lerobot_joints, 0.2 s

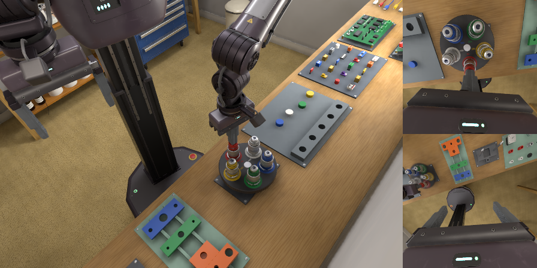R joints -29 135 50 123 -75 37 159, 393 -206 1258, 0 0 -100, 0 -100 0, 110. L joints 83 32 -106 103 -72 -10 160, 422 107 976, 1 0 -100, -1 -100 0, 0. Torso joints 885. Base. Camera 813 -184 1581, -58 29 -76, 55 83 -10
{"right_j1.pos": -29.1, "right_j2.pos": 135.5, "right_j3.pos": 50.3, "right_j4.pos": 123.5, "right_j5.pos": -74.5, "right_j6.pos": 37.3, "right_j7.pos": 159.3, "right_grip.pos": 100, "left_j1.pos": 83.3, "left_j2.pos": 31.5, "left_j3.pos": -105.8, "left_j4.pos": 102.7, "left_j5.pos": -72.2, "left_j6.pos": -10.3, "left_j7.pos": 159.9, "left_grip.pos": 0, "t1.pos": 884.9, "forward.pos": 0.0, "left.pos": 0.0, "turn_left.pos": 0.0}

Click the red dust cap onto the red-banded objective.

{"right_j1.pos": -29.3, "right_j2.pos": 135.8, "right_j3.pos": 50.1, "right_j4.pos": 123.0, "right_j5.pos": -74.5, "right_j6.pos": 37.3, "right_j7.pos": 159.0, "right_grip.pos": 100, "left_j1.pos": 82.4, "left_j2.pos": 31.3, "left_j3.pos": -106.3, "left_j4.pos": 101.5, "left_j5.pos": -71.3, "left_j6.pos": -10.7, "left_j7.pos": 158.9, "left_grip.pos": 0, "t1.pos": 884.4, "forward.pos": 0.0, "left.pos": 0.0, "turn_left.pos": 0.0}
